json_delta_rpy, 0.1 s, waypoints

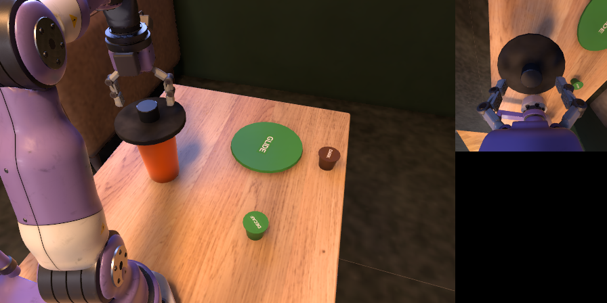R 302 96 194, 0 0 -100, 30 -95 0, 82. Camera -89 -204 529, 67 24 -71, 32 -95 -3

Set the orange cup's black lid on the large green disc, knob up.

{"arm": {"position": {"x": 0.1, "y": -0.1, "z": -0.4}, "rotation": {"roll": 0.0, "pitch": -0.1, "yaw": 0.0}}}
